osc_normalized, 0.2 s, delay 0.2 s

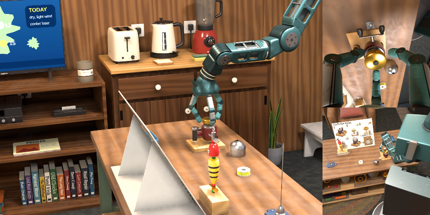R 470 272 107, -12 1 -99, -99 9 12, 60, tips 0 -38 153, 33 19 153, -33 19 152. Base. Camera 116 2051 697, 28 -92 -29, -96 -28 -3

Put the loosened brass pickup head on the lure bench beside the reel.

[-0.007, 0.002, 0.005, -0.033, -0.067, -0.465, 0.18, 0.000, 0.000, 0.000, 0.000, 0.000, 0.000, 0.000, 0.000, 0.000, 0.000, 0.000, 0.000]
